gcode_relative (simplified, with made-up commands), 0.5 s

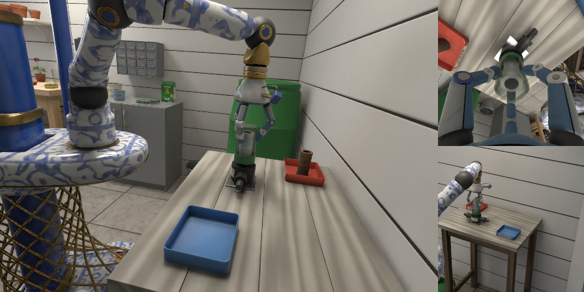R 529 -221 980, -1 0 -100, -98 19 0, 47, tips 0 -30 145, 27 16 146, -28 17 146. Camera 348 -800 1150, 17 93 -32, 99 -15 7

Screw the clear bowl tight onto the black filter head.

G91 G1 X-1.9 Y0.4 Z-1.4 A0.0 B-0.2 C-58.0 S32.0
M100 (index) -1.1 0.7 0.7
M100 (middle) 0.3 0.9 -0.3
